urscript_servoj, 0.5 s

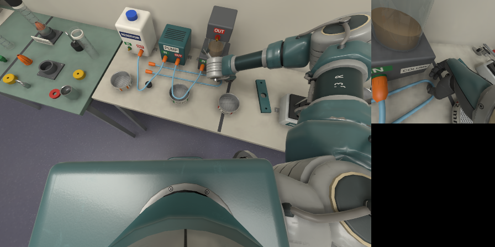R joints 85 34 -127 96 -136 76 -32, 559 -203 21, 15 4 -99, 47 -88 3, 22, tips 15 30 123, 23 66 125, 6 66 124, -10 40 66, -21 39 59. Torso joints 750. Base. Camera 106 -4 642, 31 0 -95, -2 -100 0
servoj([1.4816, 0.5949, -2.2110, 1.6694, -2.3707, 1.3234, -0.5555])
rq_move(197)
set_thumb([0.015, 0.030, 0.123])
set_index([0.023, 0.066, 0.125])
set_middle([0.006, 0.066, 0.124])
set_ring([-0.010, 0.040, 0.066])
set_little([-0.021, 0.039, 0.059])
set_torso([0.750])
set_base([0.000, 0.000, 0.0000])

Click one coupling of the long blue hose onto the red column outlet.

servoj([1.4761, 0.5922, -2.2116, 1.6654, -2.3747, 1.3210, -0.5523])
rq_move(193)
set_thumb([0.015, 0.029, 0.124])
set_middle([0.006, 0.065, 0.125])
set_ring([-0.010, 0.040, 0.067])
set_little([-0.021, 0.038, 0.059])
set_base([0.000, 0.000, -0.0001])
